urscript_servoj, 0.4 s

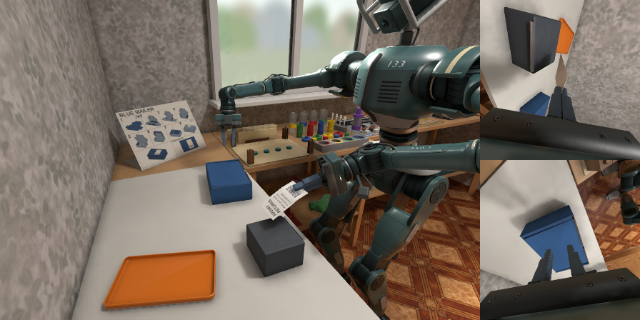R joints 73 54 -75 78 95 -75 -51, 551 -302 156, 13 33 -93, -95 31 -2, 28. L joints 73 56 -108 126 -14 -56 15, 496 151 164, 89 -27 -38, 39 -1 92, 0. Torso joints 417. Base. Camera 828 631 495, -30 -87 -40, -94 34 -3
servoj([1.2700, 0.9457, -1.3045, 1.3660, 1.6651, -1.3033, -0.8964]) # right
rq_move(190) # right
servoj([1.2759, 0.9773, -1.8907, 2.2011, -0.2465, -0.9694, 0.2597]) # left
rq_move(255) # left
set_torso([0.417])
set_base([0.000, 0.000, 0.0000])

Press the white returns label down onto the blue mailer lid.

servoj([1.2812, 0.9043, -1.2977, 1.2680, 1.6834, -1.3349, -0.9961]) # right
servoj([1.2681, 0.6518, -1.8579, 2.0685, -0.1538, -1.1157, 0.2361]) # left
